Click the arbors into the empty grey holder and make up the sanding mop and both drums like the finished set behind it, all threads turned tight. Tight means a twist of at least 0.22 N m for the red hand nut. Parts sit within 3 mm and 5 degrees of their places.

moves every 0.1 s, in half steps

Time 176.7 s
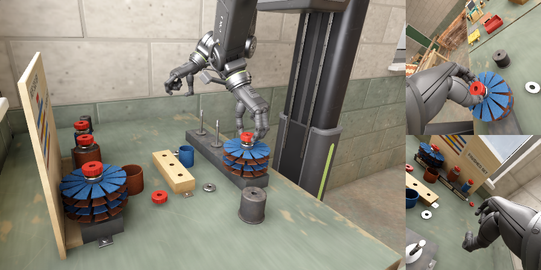C523 R482551449484598492411482458026t513513590i513566591m505537562r492534555l482533550e544515530 L529558390500600500429500571026t512481604i520441605m505442606r491464547l482465542e521460361

L501498502500412500500t500501500i500499500m500499500e533508456
L501498502501382502500t501502500i500499500
L501498502501372502500t501502500i500498500m500499500
L501500502501370502500t501502500i500498500m500499500
L501500502500370500500t501504500i500496500m500497500
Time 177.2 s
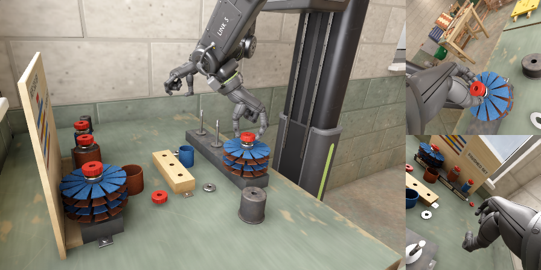C523 R482551449484598492411482458026t513513590i513566591m505537562r492534555l482533550e544515530 L529558391500600500400500497032t512483604i521438605m505439606r491464547l482465542e532463348

L501500502500370500500i500497500
L500500500500370500500t500501500i499499500m500497500r500500501l500500502
L502500499501370502500m500499499r500502505l500501502
L502500499501372502500t500499500r500501504l501502505
L503498500501372502500r500501506l500501503
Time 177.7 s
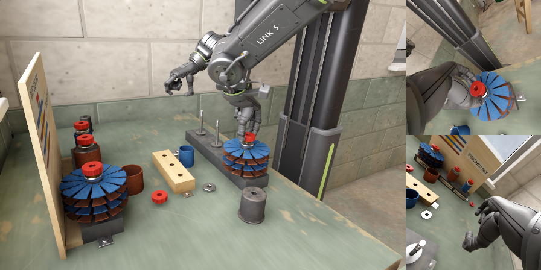C523 R482551449484598492411482458026t513513590i513566591m505537562r492534555l482533550e544515530 L528558390500600499449499414036t512486604i520436605m505437605r492466550l482466545e554466334

L501498502501372502500l501502503
L501500502501376502500r500501504l501501502e600502473
L501500502501382502500r500500502l501501502e601514483
L502498506501388502500r500500501e617538495
L504498507501392502500l500500501
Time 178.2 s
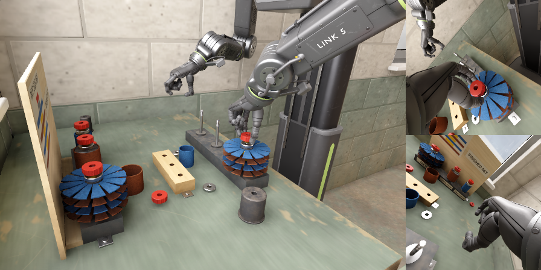C523 R482551449484598492411482458026t513513590i513566591m505537562r492534555l482533550e544515530 L528558390501600499531499405036t512485604i520436605m505437605r492466555l483468549e576468328

L504498505501390502500
L503498500500382503500
L502498499498374504500l500499501
L500498497497370505500
L497496497497368505500
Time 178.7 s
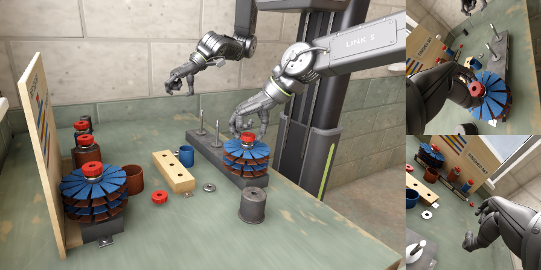C523 R482551449484598492411482458026t513513590i513566591m505537562r492534555l482533550e544515530 L529559390502600501596498474036t512485604i520436605m505436605r492466555l482467550e600484336

L497496500497368505500e525592573
L498496501497384503500
L501496504497426503500
L503498503498466501500
L501498502
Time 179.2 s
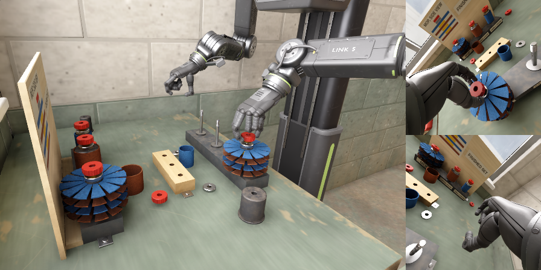C523 R482551449484598492411482458026t513513590i513566591m505537562r492534555l482533550e544515530 L529558390500600501590499544036t512485604i520436605m505436605r492466555l482467550e603498348

hold
hold
hold
hold
L500500503
L500500503
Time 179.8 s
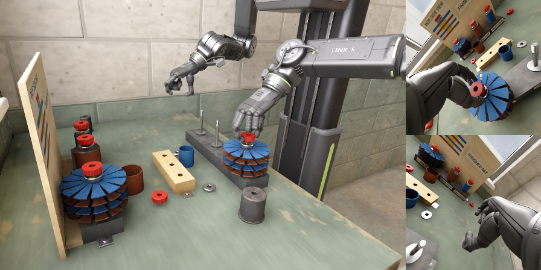C523 R482551449484598492411482458026t513513590i513566591m505537562r492534555l482533550e544515530 L529558390500600500589500545036t512485604i520436605m505436605r492466555l482467550e603498348

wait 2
Lt500498500i500502500m500501500
Lt500495500i500505500m500504500
hold
Lt501500500i500505500m500504500
Lt500501500i500505500m500504500
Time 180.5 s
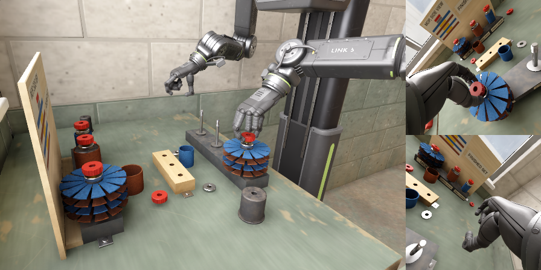C523 R482551449484598492411482458026t513513590i513566591m505537562r492534555l482533550e544515530 L529558390500600500589500545030t512483605i520441605m505440605r492466555l482467550e603499348

Li500501500m500504500
Li500499500m500505500
Lt501494499i500504499m500501499
Lt501487498i499507499m500503499r500500498l500500498
Lm500503498
L501498502500502500500t501487497i499507498m500505498r500500498l501500498
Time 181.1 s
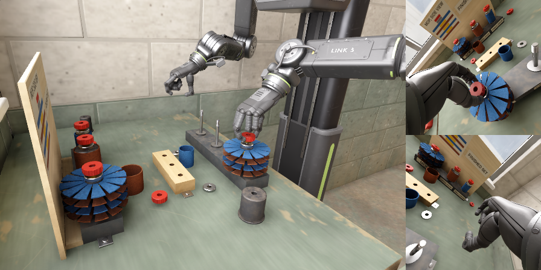C523 R482551449484598492411482458026t513513590i513566591m505537562r492534555l482533550e544515530 L529558390500600500589500545028t512483604i520442606m505442605r492466554l482467549e603499348

L500498503500536500500i499508498r500500498l501499498
L498500501500578500500r500500498
L500500503500612500500r500500498l500500498
L501498502500626500500t502487497m500505498r500500498l500500498
L500498503502630499500t502485497i499509498m500506498r500500498e453416435
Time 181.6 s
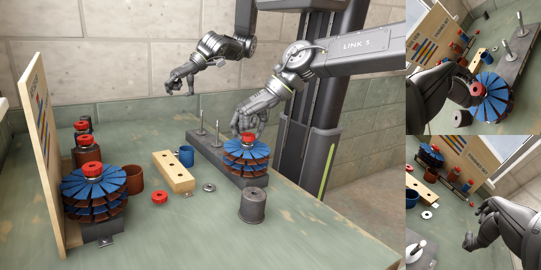C523 R482551449484598492411482458026t513513590i513566591m505537562r492534555l482533550e544515530 L528558390501600499599499488027t512482604i520442606m505443605r492466551l482466546e602487339

L500498503503630500500t502483496i499510497m500507498r500500498l500500498
L500498503503624500500t502482496r500499498
L500498503503618500500r500499498l500499498
L500498500500612500500e371430475
L499498498500612500500
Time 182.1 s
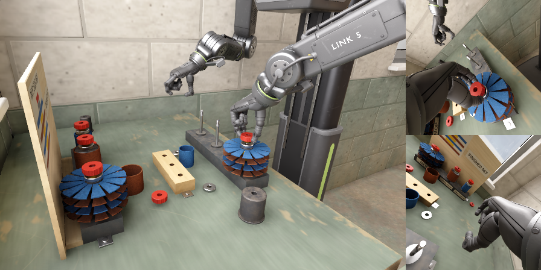C523 R482551449484598492411482458026t513513590i513566591m505537562r492534555l482533550e544515530 L528558391500600500555500417027t512483604i520443605m505444605r492465548l482466544e581471329

L500498500500614500500
L500498503502620499500t500483496r500499499
L501498504502626499500e407510527
L503498503500630497500
L503498503500632497500
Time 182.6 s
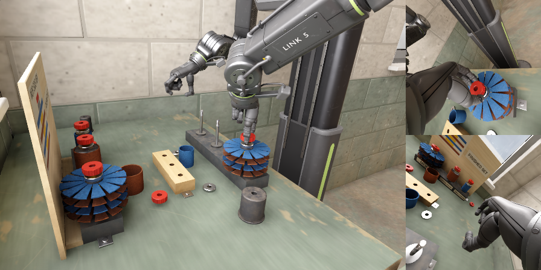C523 R482551449484598492411482458026t513513590i513566591m505537562r492534555l482533550e544515530 L529559391499600500460499408026t514481604i520441605m505443605r492464547l482465543e561470332

L501498502499632498500t498484496i499512497m500508497e397504548
L501498502499632498500
L501498502499632498500e394486561
L501498502497632500500e391472569
L500498500497632500500e389456579
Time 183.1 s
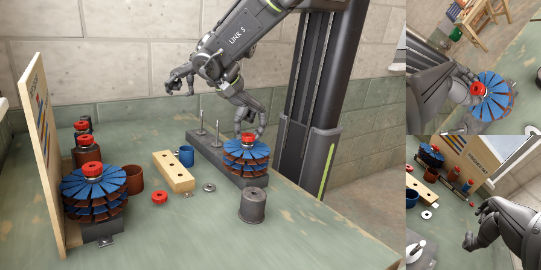C523 R482551449484598492411482458026t513513590i513566591m505537562r492534555l482533550e544515530 L529559391499600501401500485026t513481604i521442605m505443605r492464547l482465543e539468344

L500496500497630500500e401456581
L500496500497630500500e414460584
L498498501497618500500
L498498501497580500500
hold
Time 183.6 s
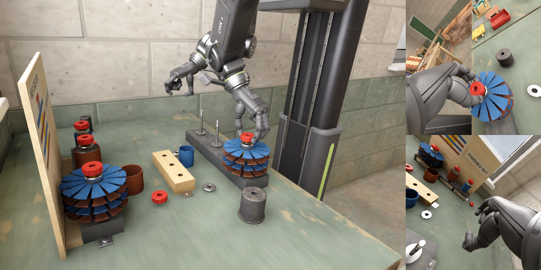C523 R482551449484598492411482458026t513513590i513566591m505537562r492534555l482533550e544515530 L529559390500600501426500568026t511481604i521442605m505442605r492464547l482465543e522461359

hold
Lt502484496
hold
L500498503498488501500t502489498i499507498m500506498
L500498503498448501500t500498500i500502500m500501500
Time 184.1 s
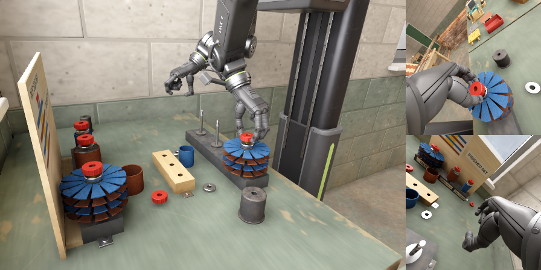C523 R482551449484598492411482458026t513513590i513566591m505537562r492534555l482533550e544515530 L529559390500600500429500571026t511481604i521442605m505442605r492464547l482465543e522461360

L500498503498406501500t500501500i500499500m500499500
L500498503500380500500t500501500i500499500m500499500e553516439
L500498503500372500500t501502500i500498500m500499500
L500498503501370502500t501503500i500498500m500499500e569510433
L500498503501370502500i499497500m500498500e587518429
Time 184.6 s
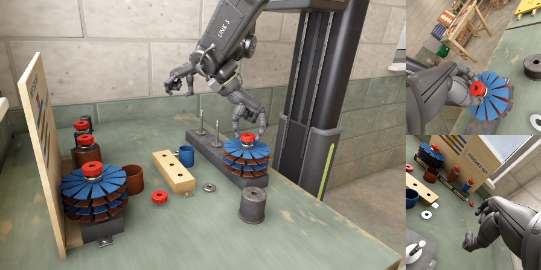C523 R482551449484598492411482458026t513513590i513566591m505537562r492534555l482533550e544515530 L529558391500600500400500493032t511484604i521438606m505439606r492464547l482465543e533464347

L501498502500370500500t500502500
L503500500500372500500
L502500499500372500500r500500501l500500501
L502500499501372502500t501500500r500501503l500501503
L503500500501372502500m500499500r500503504l501502504
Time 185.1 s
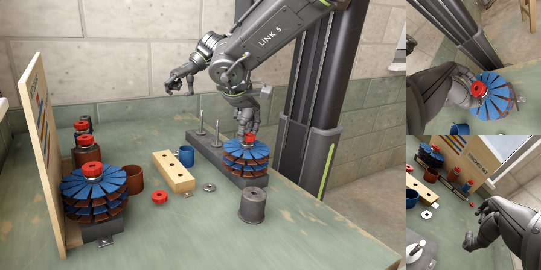C523 R482551449484598492411482458026t513513590i513566591m505537562r492534555l482533550e544515530 L528558391500600499452500412036t511485604i520436606m505437606r492465548l482466544e555467333

L503500500501372502500r500501505l500501504
L501500502500376500500e597502475
L503498503501380502500r500499503l500500502e609522486
L504498507501386502500r500500502e626548500
L505498506501388502500l500500501
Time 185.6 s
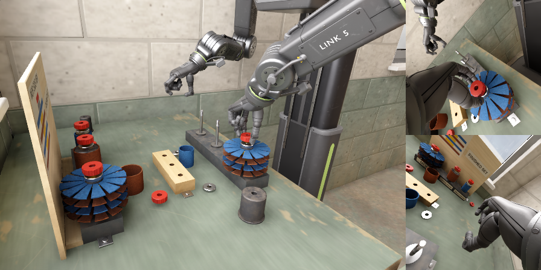C523 R482551449484598492411482458026t513513590i513566591m505537562r492534555l482533550e544515530 L528559390501600500544499410036t512485604i520436606m505436606r492466554l482467549e579470328

L504498505500384503500r500500501l500500501
L503498500497378503500r500500501
L499498498498372504500
L497498497497368505500
L497496500497368505500e540588568
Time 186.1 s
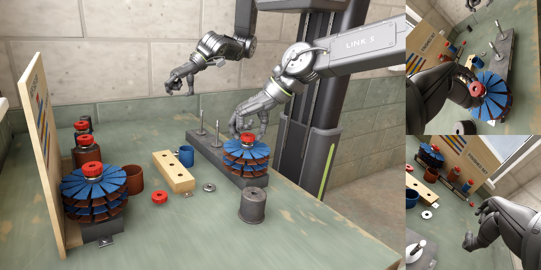C523 R482551449484598492411482458026t513513590i513566591m505537562r492534555l482533550e544515530 L529559390502600501596498471036t512485604i520436606m505436606r492466555l482467549e601486337

L498496501495368504500
L500496503497400503500
L501496504497442503500
hold
hold
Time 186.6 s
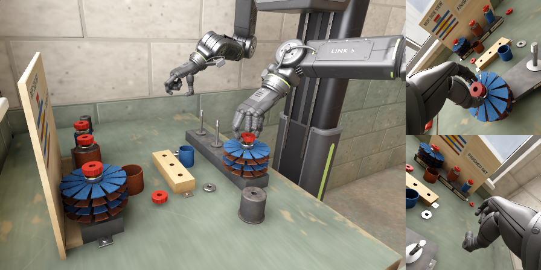C523 R482551449484598492411482458026t513513590i513566591m505537562r492534555l482533550e544515530 L528558390500600500589499545036t512485604i520436606m505436606r492466555l482467549e604499349

hold
Lt500499500i499502500m500502500
Lt500495500i499506500m500506500
Li500506500
Lt500498500i500506500m500506500
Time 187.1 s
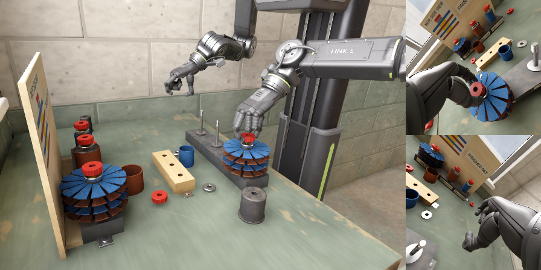C523 R482551449484598492411482458026t513513590i513566591m505537562r492534555l482533550e544515530 L529558390500600500589500545030t512483605i520441606m505441606r492466555l482467549e604500349

Lt501501500i500502500m500506500
Lt501494499i500504499m500503499
Lt501486497i499507498m500505497r500500498l501500499
Lt502479495i499509497m499507496l501500498
L501500502500502500500r500500497
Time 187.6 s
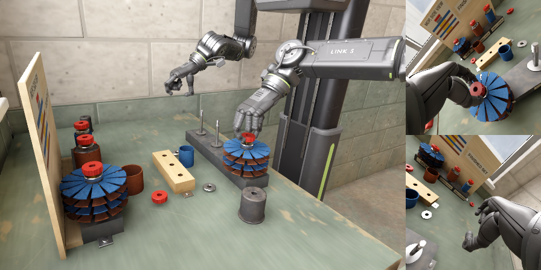C523 R482551449484598492411482458026t513513590i513566591m505537562r492534555l482533550e544515530 L528558390500600500589500545027t512482604i520442605m505443605r492466553l482467548e604500349

L501498502500532500500i499510497m500508497l500500498
L498498501500576500500r500500498l500500498
L498500501500610500500r500500498
L500500503503624500500e473410428
L501498502503628500500r499500498l500499498
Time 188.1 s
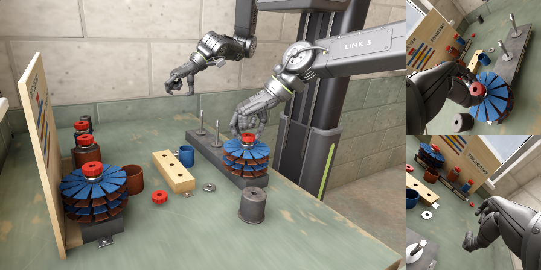C523 R482551449484598492411482458026t513513590i513566591m505537562r492534555l482533550e544515530 L528559390501600499598499480027t512482604i520443605m505443605r492466551l482467546e602488339

L500498503503630500500
L500498503503626500500r500500498
L500498503503618500500
L498498501500614500500r500499498l500499498
L499498498500614500500
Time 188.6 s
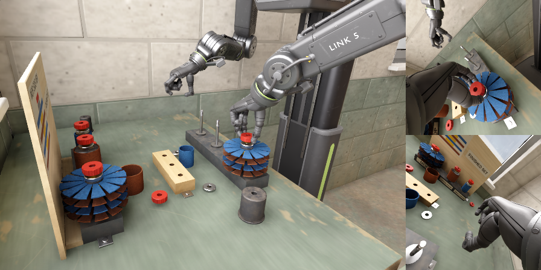C523 R482551449484598492411482458026t513513590i513566591m505537562r492534555l482533550e544515530 L529559391500600500550499413027t512482604i520443605m506443605r492466548l482466544e582472329

L498498501500618500500
L500498503502624499500e406500517
L501498504502628499500
L501498502502630499500t499482495r500499500
L501498504502632499500e396506541
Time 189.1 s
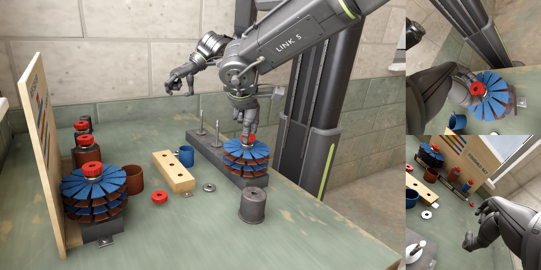C523 R482551449484598492411482458026t513513590i513566591m505537562r492534555l482533550e544515530 L529559391499600500460499408026t514481604i521441605m506443605r492465547l482465543e562471332

L501498502500632497500
L501498502499632498500
L500498503499630498500e392482561
L500498503497630500500e387468570
L500496500497632500500e387454577
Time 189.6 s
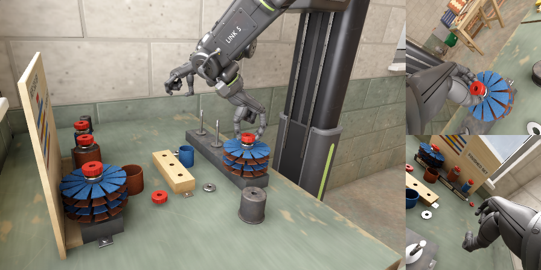C523 R482551449484598492411482458026t513513590i513566591m505537562r492534555l482533550e544515530 L529559391499600501400499494026t513481604i521441605m506442605r492464547l482465543e539469344

L500498500497632500500e395452587
L500498500497632500500e409456588
L500498500497618500500
L500496500497578500500
hold
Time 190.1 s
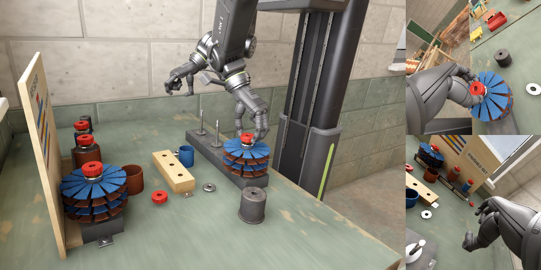C523 R482551449484598492411482458026t513513590i513566591m505537562r492534555l482533550e544515530 L529559390500600500428500569026t512481604i521441605m506442605r492464547l482465543e522461360

hold
L498498501500504500500
L498498501500502500500
hold
L501498502498486501500t501489497i499508498m500507498
